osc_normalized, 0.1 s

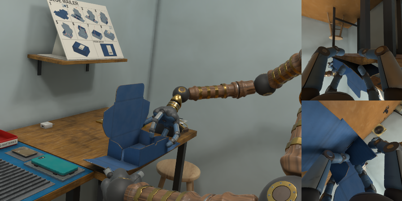R 689 -75 847, 2 79 -61, 2 61 79, 30, tips 0 -23 177, 77 1 179, 0 26 176, -88 0 180. L 599 277 781, 47 -77 -44, 44 63 -64, 64, tips 0 42 179, 42 0 179, 0 -42 179, -42 0 179. Base. Camera 78 1113 1309, 47 -86 -21, -86 -50 11

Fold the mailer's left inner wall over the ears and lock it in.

[0.000, 0.000, 0.000, 0.000, 0.000, 0.000, 0.70, 0.000, 0.000, 0.000, 0.000, 0.000, 0.000, 0.000, 0.000, 0.000, 0.000, 0.000, 0.000, 0.002, -0.017, 0.091, 0.046, 0.011, -0.038, 0.34, 0.000, 0.000, 0.000, 0.000, 0.000, 0.000, 0.000, 0.000, 0.000, 0.000, 0.000, 0.000, 0.000, 0.000, 0.000]
